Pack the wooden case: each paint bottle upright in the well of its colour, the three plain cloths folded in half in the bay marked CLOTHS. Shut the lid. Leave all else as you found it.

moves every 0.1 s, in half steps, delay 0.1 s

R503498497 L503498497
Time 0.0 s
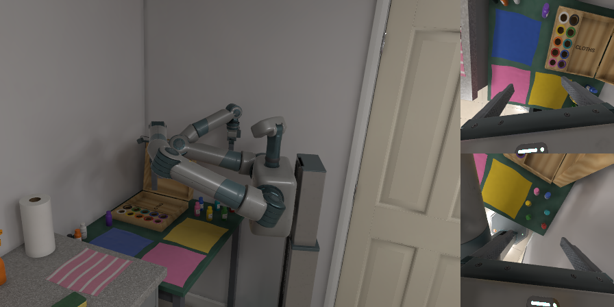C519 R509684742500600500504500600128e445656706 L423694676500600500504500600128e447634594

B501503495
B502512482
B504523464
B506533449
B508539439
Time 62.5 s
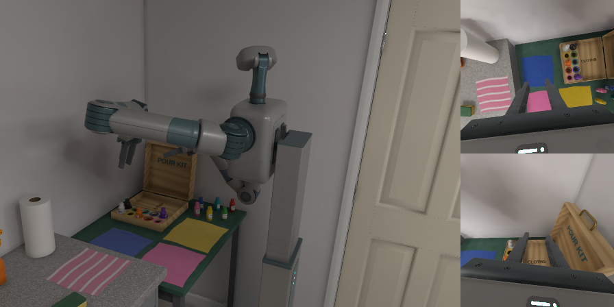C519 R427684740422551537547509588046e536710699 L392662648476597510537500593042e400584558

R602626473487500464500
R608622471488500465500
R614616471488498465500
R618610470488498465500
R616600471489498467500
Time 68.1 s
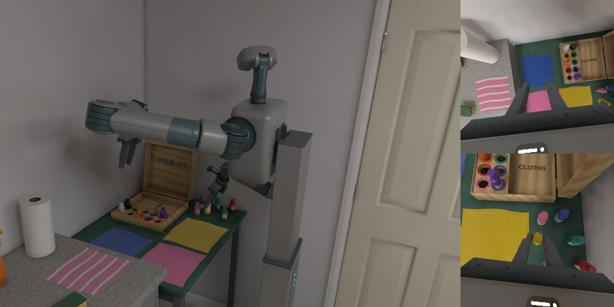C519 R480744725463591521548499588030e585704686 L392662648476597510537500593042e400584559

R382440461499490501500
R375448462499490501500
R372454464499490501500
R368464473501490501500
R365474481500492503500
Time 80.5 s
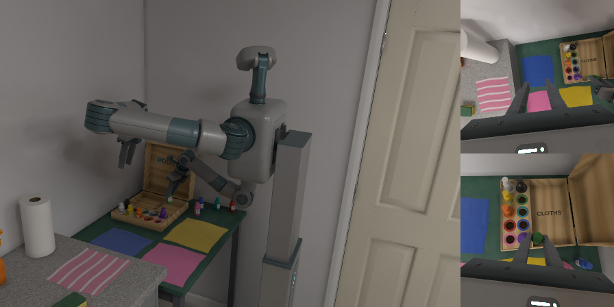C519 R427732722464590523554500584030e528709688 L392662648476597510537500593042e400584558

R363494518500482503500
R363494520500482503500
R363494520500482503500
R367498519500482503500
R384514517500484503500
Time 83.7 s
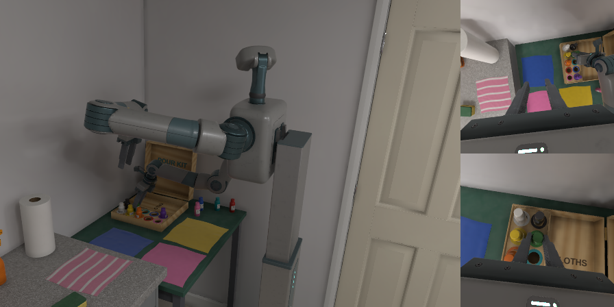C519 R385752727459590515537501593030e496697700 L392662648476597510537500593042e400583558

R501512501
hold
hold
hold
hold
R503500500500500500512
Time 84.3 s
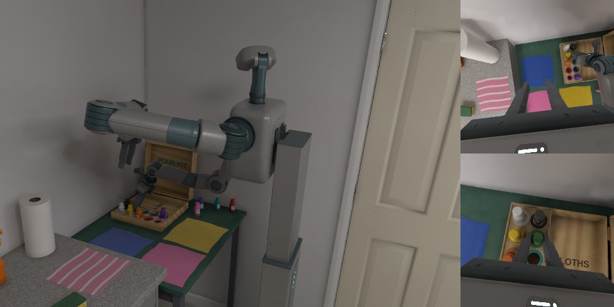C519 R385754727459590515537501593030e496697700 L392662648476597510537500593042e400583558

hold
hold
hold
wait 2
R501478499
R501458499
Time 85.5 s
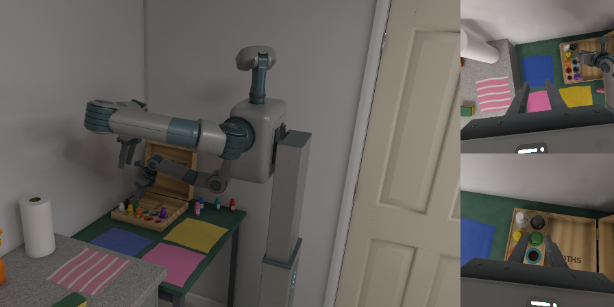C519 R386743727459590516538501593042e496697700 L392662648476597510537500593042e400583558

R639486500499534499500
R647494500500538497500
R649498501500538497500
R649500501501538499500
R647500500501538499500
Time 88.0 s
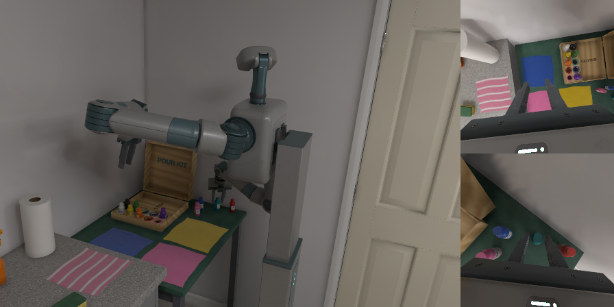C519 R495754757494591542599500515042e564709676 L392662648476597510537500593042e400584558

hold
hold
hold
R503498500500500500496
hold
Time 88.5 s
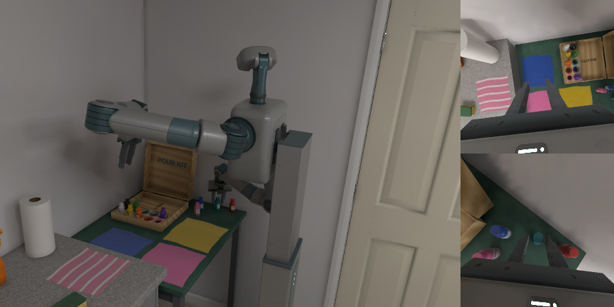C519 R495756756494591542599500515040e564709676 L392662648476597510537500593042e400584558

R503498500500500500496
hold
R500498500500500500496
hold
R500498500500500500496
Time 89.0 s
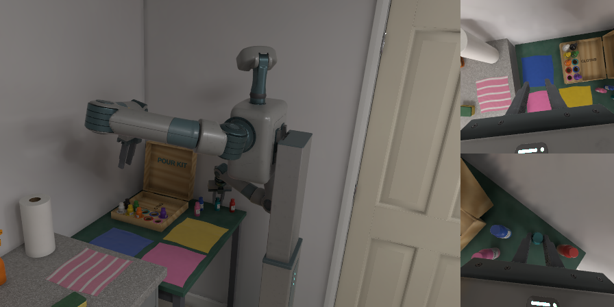C519 R495756756494591542599500515031e564709676 L392662648476597510537500593042e400584558

hold
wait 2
R503482500
R503462500
R501436499
R498418494500496500500
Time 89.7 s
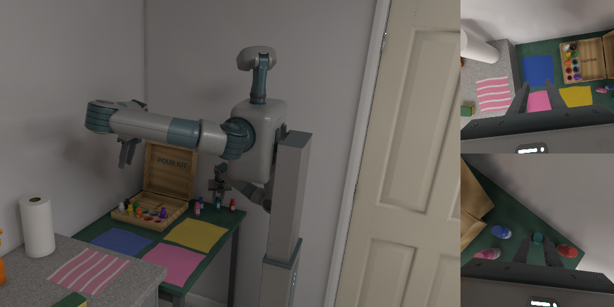C519 R495754757494591542599500515030e564709676 L392662648476597510537500593042e400584558

R482414476500486500500e488502519
R463420455500474500500
R446438436500462500500
R435454427500456500500
R429466421500452500500
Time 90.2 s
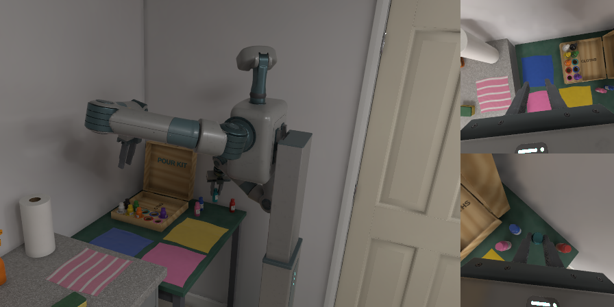C519 R490739751489591541597500526030e562709679 L392662648476597510537500593042e400584558

R425472419500452500500
R417474422499452501500
R404478428499452501500
R390482440499456501500
R378486453500460500500e418508541
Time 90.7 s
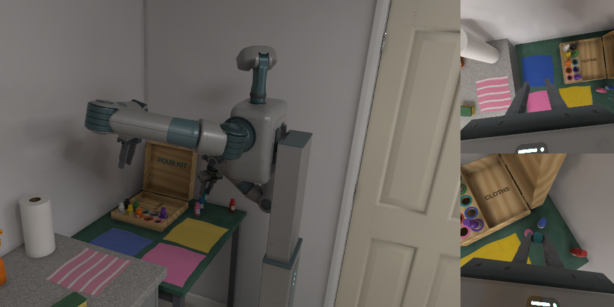C519 R474733736477591535583500556030e559710680 L392662648476597510537500593042e400584558

R369490467500464500500
R364494477500466500500
R362494481499470501500
R364494482499470501500
R362494484500472503500
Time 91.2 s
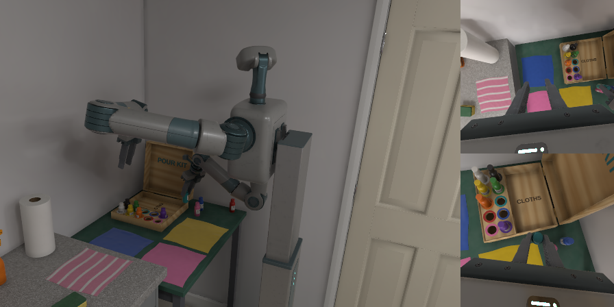C519 R448732729470591529567499574030e541711687 L392662648476597510537500593042e400584558

R362494484500472503500
R362494484500472503500
R362494484499472501500
R363496485500472500500
R368498484500472500500
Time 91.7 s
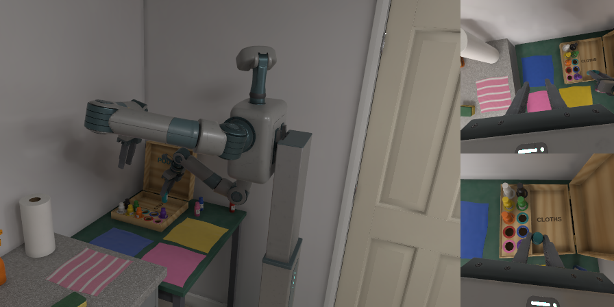C519 R421732725464591522551500586030e520707693 L392662648476597510537500593042e400584558

R386514486500476503500
R411532488500480503500
R445550493
R475558496
R493554498
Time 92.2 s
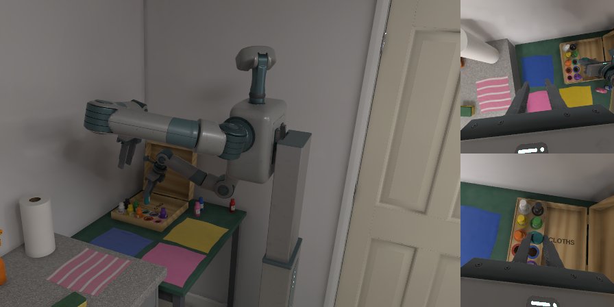C519 R399736722461591516537499593030e505702697 L392662648476597510537500593042e400583558

R501544499
R503528500
hold
hold
hold
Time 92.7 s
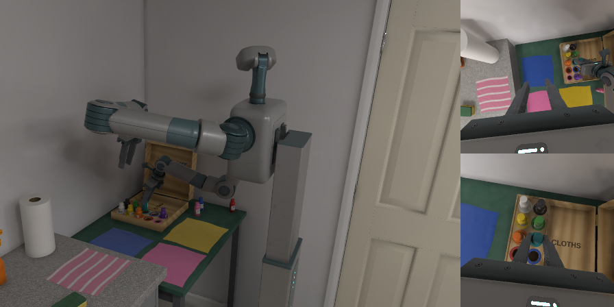C519 R398744722461591516537500593030e506702697 L392662648476597510537500593042e400583558

hold
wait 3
R503502500
R503508500
R504512499
R504512499
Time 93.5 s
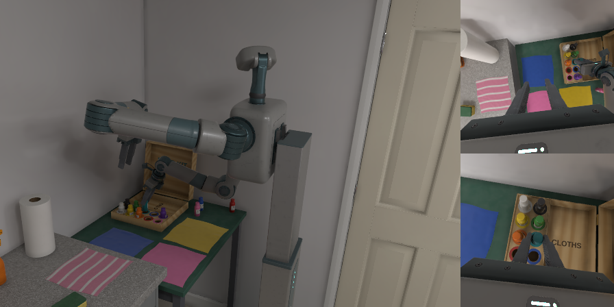C519 R398745722461591516537500593030e506703697 L392662648476597510537500593042e400583558

R504512499
R501512499
R501514499
R501514499
R503514500
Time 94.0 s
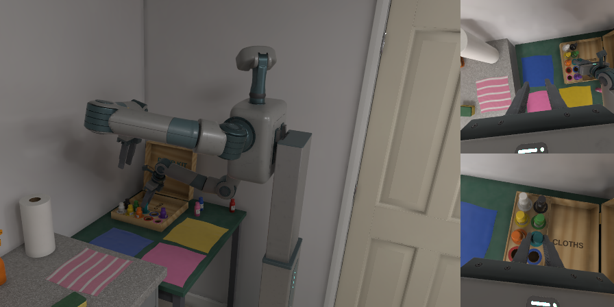C519 R398748722461591516537500593030e507703697 L392662648476597510537500593042e400583558

R503514500
R501512501
R501512501
R503514500
R503514500
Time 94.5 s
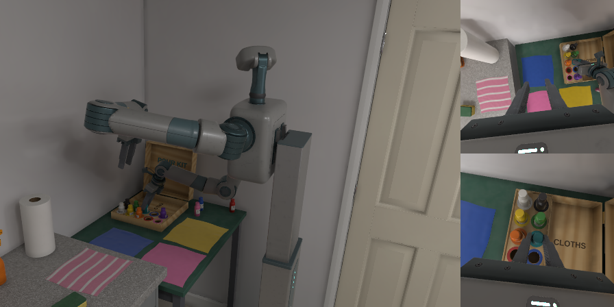C519 R398751722461591516537500593030e507703697 L392662648476597510537500593042e400583558

R503514500
R501512501
R503510500
R503506500
hold
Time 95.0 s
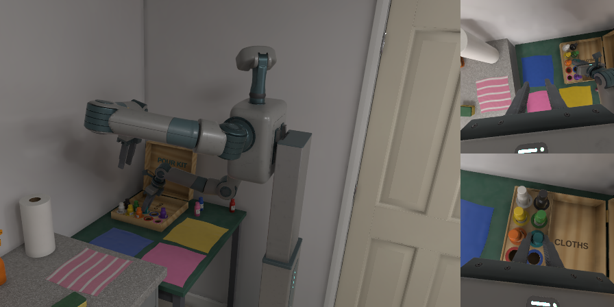C519 R398754722461591516537500593030e508703696 L392662648476597510537500593042e400583558

hold
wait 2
R501500499500500500512
hold
hold
R501498501
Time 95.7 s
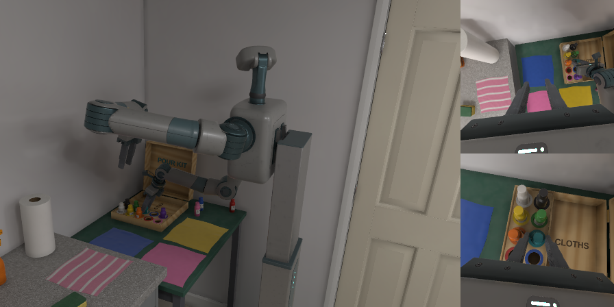C519 R398755722461591516537500593042e508703696 L392662648476597510537500593042e400584558

hold
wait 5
R503478500
R503458500
R504432502
R513418502500502500500
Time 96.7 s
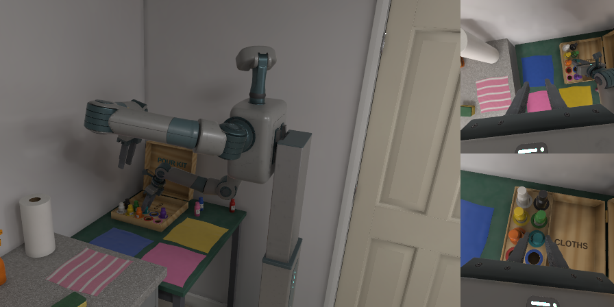C519 R398752722461591516537500593042e508703696 L392662648476597510537500593042e400583558

R544428504500514500500
R582448505500528500500
R613472507500540500500
R629484506500546500500
R636492508500548500500
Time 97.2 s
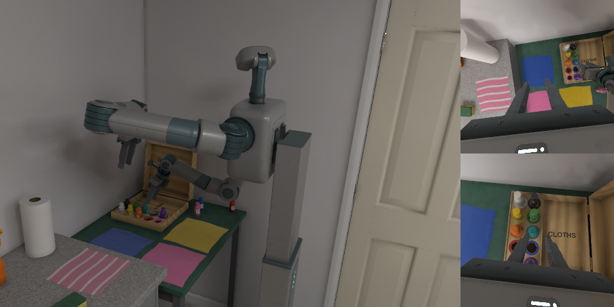C519 R407740723462590520547500588042e512705693 L392662648476597510537500593042e400584558

R638498508499550499500
R638500508499550499500
R638500508499550499500e578512444
R640500509501550499500e578508444
R641500508501550499500e578504444
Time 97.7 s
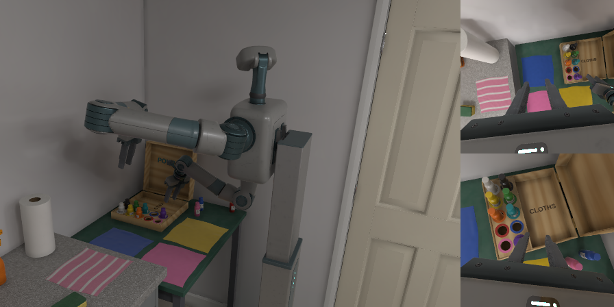C519 R433739724471591530573501568042e529709682 L392662648476597510537500593042e400584558

R641500511501550499500
R643500520501548499500
R640502531501546499500
R639502542501544499500
R636504553499540499500
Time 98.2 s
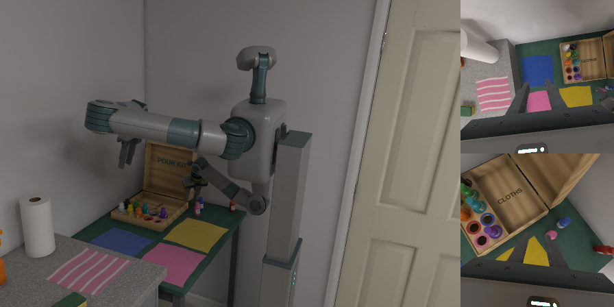C519 R461739727482591538591501541042e546710671 L392662648476597510537500593042e400584558

R632504561499538499500
R631506566500538500500e558496502
R628506565501536499500
R629506567501536499500
R628506565501536499500
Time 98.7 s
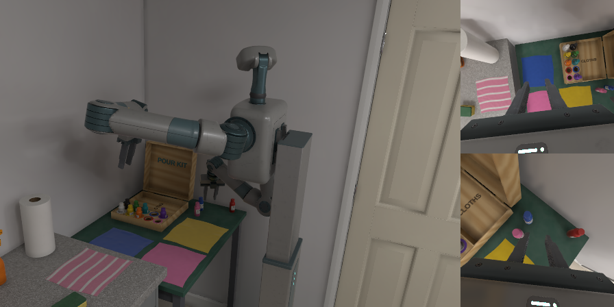C519 R487741739493591541599501515042e558709668 L392662648476597510537500593042e400584558

R628506565500536500500
R624510564500536500500
R605526554501530499500e539494508
R578546540501522499500
R548562524
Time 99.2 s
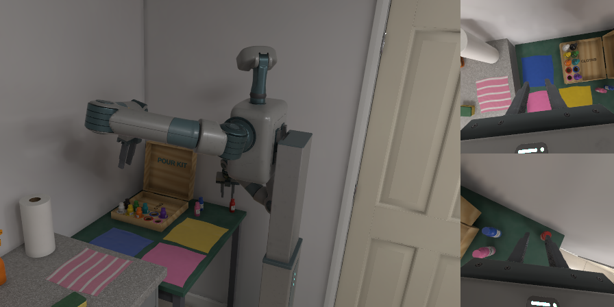C519 R510743752503591542600501492042e568707669 L392662648476597510537500593042e400584558

R525566510
R511558503
R504546499500502500500
R503528500
hold
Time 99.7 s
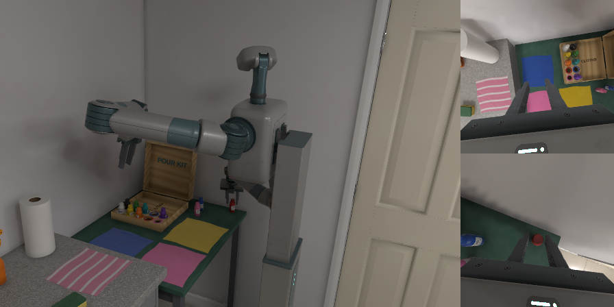C519 R516755755506591542599500486042e572706668 L392662648476597510537500593042e400584558

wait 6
R501500499
hold
hold
R501500499500500500496
hold
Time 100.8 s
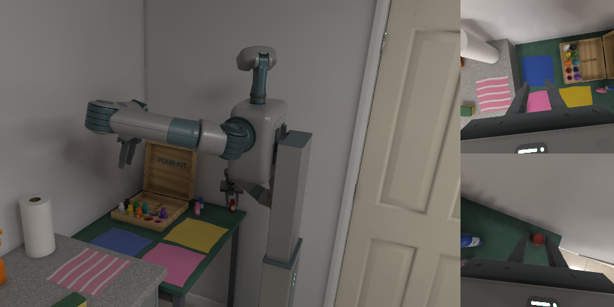C519 R516757755506591542599500486042e572706667 L392662648476597510537500593042e400584558

R500498500500500500496
R500498500
R500498500500500500496
hold
R503500500500500500496
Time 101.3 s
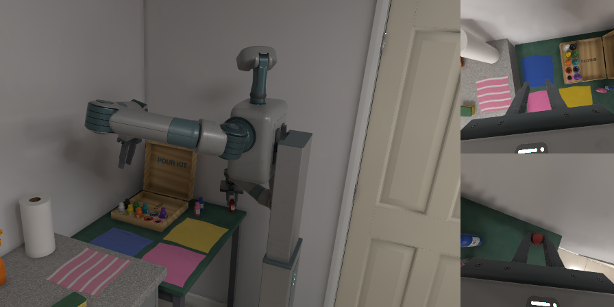C519 R516757755506591542599500486031e571706667 L392662648476597510537500593042e400584558

hold
hold
R503500500500500500506
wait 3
R503482500
R500464497
R486442491500494500500
R469430477500488500500e488504508
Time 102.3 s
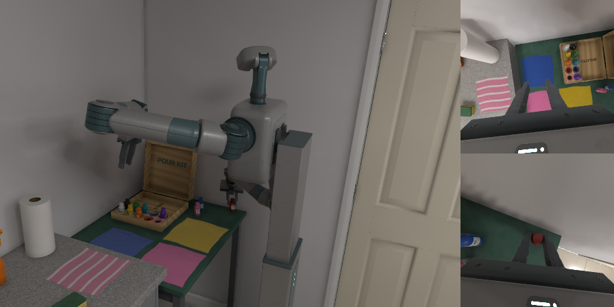C519 R516755755506591542599500486030e571706667 L392662648476597510537500593042e400584558

R442436456501476501500e484502503
R416448436501468501500e480502496
R400460423499462501500
R391464417499458501500
R389466414499456501500
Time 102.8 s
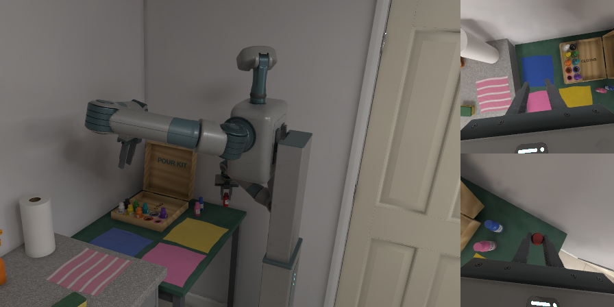C519 R504743746500591542600500501030e568707667 L392662648476597510537500593042e400584558

R387468413500456503500
R387468413500456503500
R386468414500456503500e450508501
R384468418499456501500e444508510
R383472422499456501500e435508515
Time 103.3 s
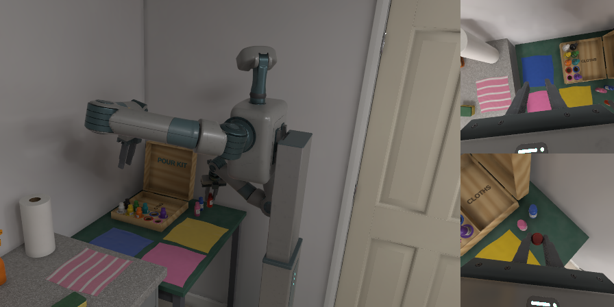C519 R482737729487591540595501530030e561708665 L392662648476597510537500593042e400584558

R378476432499454501500e426508523
R370480442499454501500e419510529
R367486453499454501500
R362490462499454501500
R360492469500454503500
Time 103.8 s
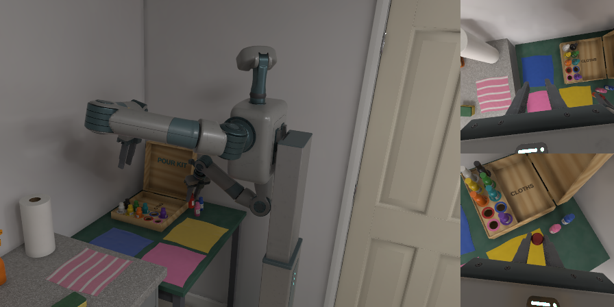C519 R457733715475591534581501558030e546709669 L392662648476597510537500593042e400584558

R358492473498454504500
R360494475498454504500
R361494474497454503500
R361494474500454503500
R364496474500456503500
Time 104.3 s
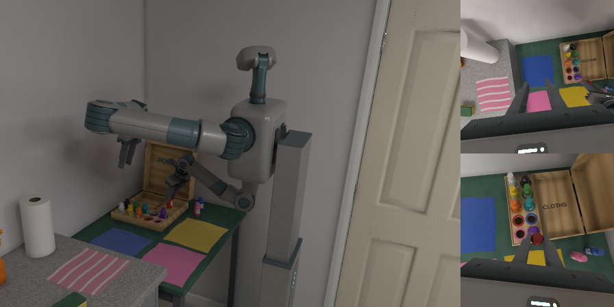C519 R429732709465591524560502580030e527709678 L392662648476597510537500593042e400584558

R381512478500462503500
R406530482499470501500
R441548488499480501500
R473558494
R493556498
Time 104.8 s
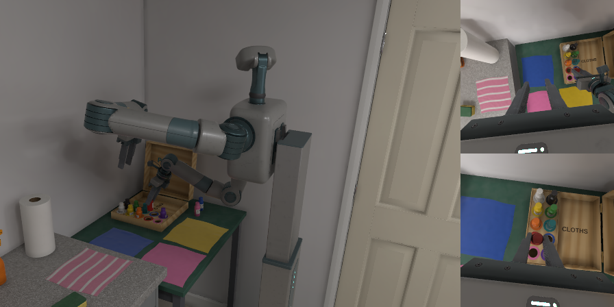C519 R406736705460591515538502592030e512705685 L392662648476597510537500593042e400583558

R503546500
R503528500
hold
hold
hold
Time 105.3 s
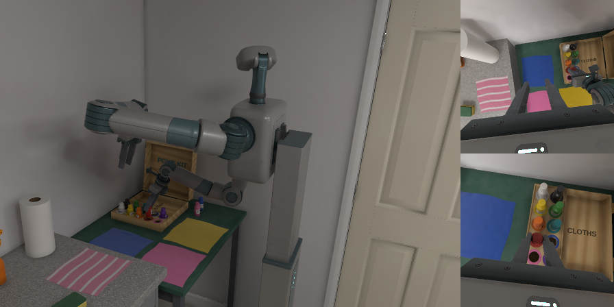C519 R405744705460590513536502593030e514706685 L392662648476597510537500593042e400583558

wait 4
R504498502
hold
hold
R503500500
R503504500
R503508500
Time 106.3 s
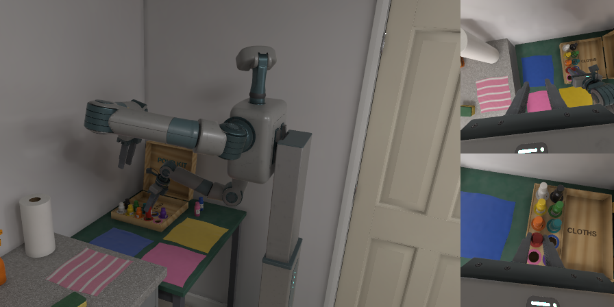C519 R405745705460590513536502593030e514706685 L392662648476597510537500593042e400583558

R503512500
R503514500
R503514500
R503512500
R503512500
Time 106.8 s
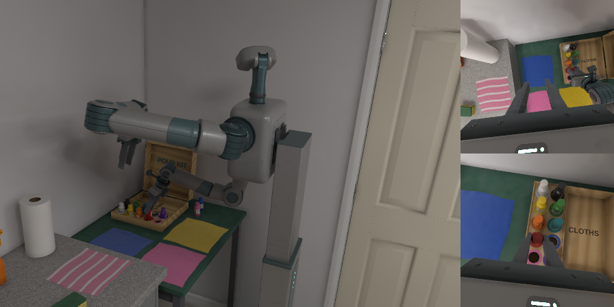C519 R405747705460590513536502593030e515706685 L392662648476597510537500593042e400583558

R503514500
R503514500
R503514500
R503514500
R503514500
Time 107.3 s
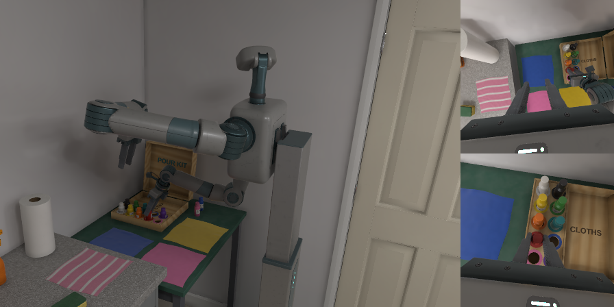C519 R405750705460590513536502593030e516706685 L392662648476597510537500593042e400583558

R503514500
R503514500
R503512500
R503512500
R501510501
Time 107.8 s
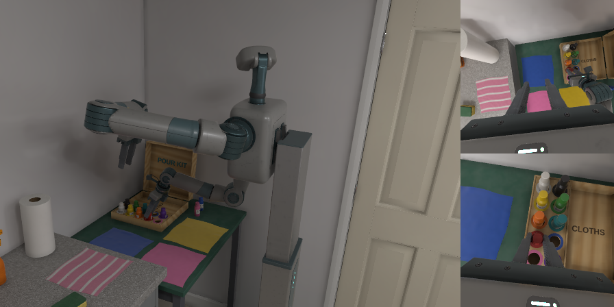C519 R405754705460590513536502593030e516707685 L392662648476597510537500593042e400583558

hold
hold
hold
hold
R503500500500500500512
hold
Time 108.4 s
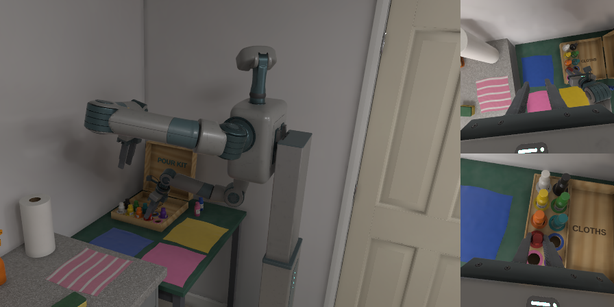C519 R405755705460590513536502593030e516707685 L392662648476597510537500593042e400583558

hold
hold
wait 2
R503478500
R501458501
R501430501
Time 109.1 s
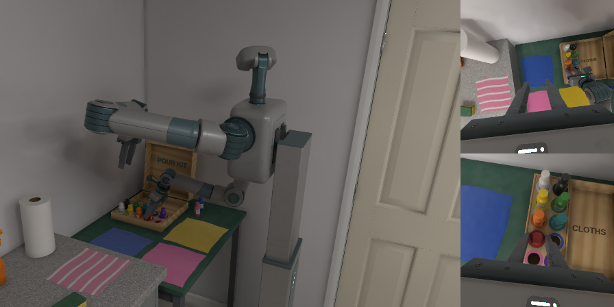C519 R406754705460590514536502593042e516707685 L392662648476597510537500593042e400584558

R510416505
R541426522500504500500
R575446543500508500500
R606470559500512500500e574520525
R618486566500512500500
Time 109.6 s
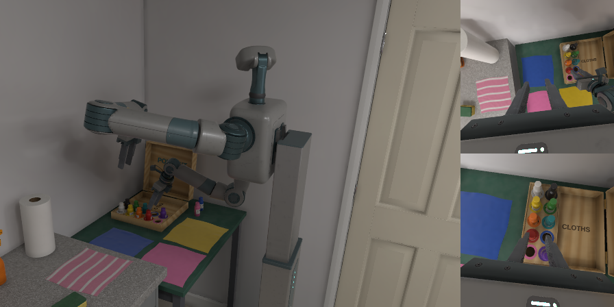C519 R412741708460590514539502592042e517707686 L391662648476597510537500593042e400584558

R625494571501512499500
R626498572501512499500
R626498572501514499500
R625500574501514499500
R620500578501514499500
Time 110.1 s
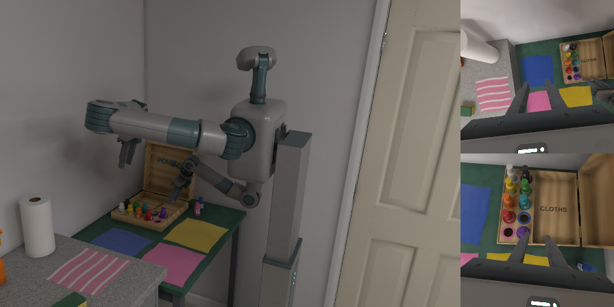C519 R436740722461590518546502589042e537711691 L392662648476597510537500593042e400584558

R617502586501514499500
R611504594501514499500
R605506600501512499500
R600506604501512499500
R595510600501512499500
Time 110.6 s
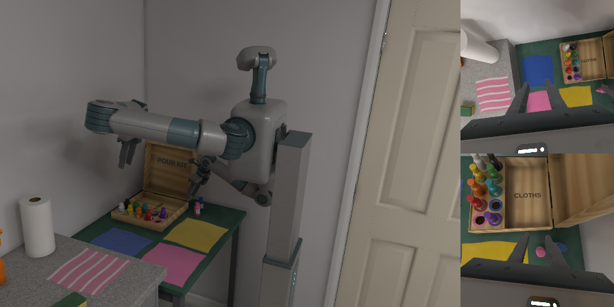C519 R458741740464590522554501584042e555710697 L392662648476597510537500593042e400584558

R577530581501510499500
R556554557501508499500
R532568533
R516570515
R507560505
